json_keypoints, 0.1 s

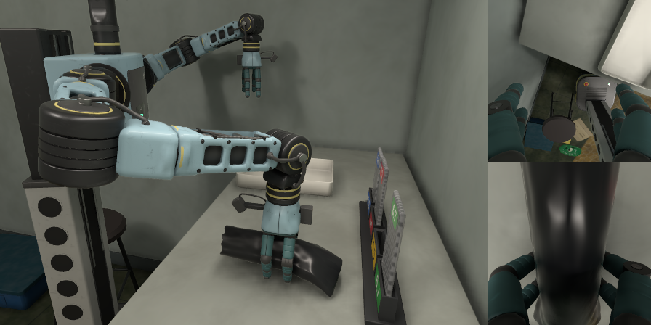R 426 -381 18, 0 0 -100, 32 95 0, 45, tips 19 -31 131, 19 30 130, -19 31 131, -19 -32 131. L 443 300 245, 0 0 -100, 0 -100 0, 112, tips 19 66 131, 19 -66 131, -19 -66 131, -19 66 131. Base. Camera 312 -908 412, 8 94 -34, 100 -9 0
{"right": {"points": [425.8, -380.8, 138.4, 415.0, -411.6, 18.5, 436.1, -350.1, 18.4], "thumb": [18.7, -31.1, 130.8], "index": [18.6, 30.2, 130.4], "middle": [-18.6, 30.7, 131.0], "ring": [-18.6, -32.3, 130.7]}, "left": {"points": [443.1, 299.5, 364.9, 442.9, 233.8, 244.9, 442.8, 365.5, 245.0], "thumb": [18.6, 66.1, 131.0], "index": [18.6, -66.1, 131.1], "middle": [-18.6, -66.1, 131.1], "ring": [-18.6, 66.1, 131.0]}, "base": [0.0, 0.0, 0.000]}

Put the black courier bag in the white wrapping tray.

{"right": {"points": [425.8, -380.9, 159.6, 415.2, -411.1, 39.6, 435.9, -350.8, 39.5], "thumb": [18.7, -30.7, 130.7], "index": [18.6, 30.1, 130.3], "middle": [-18.6, 30.4, 130.6], "ring": [-18.6, -31.4, 130.7]}, "left": {"points": [442.9, 299.5, 365.0, 442.8, 233.7, 244.9, 442.7, 365.4, 245.0]}}
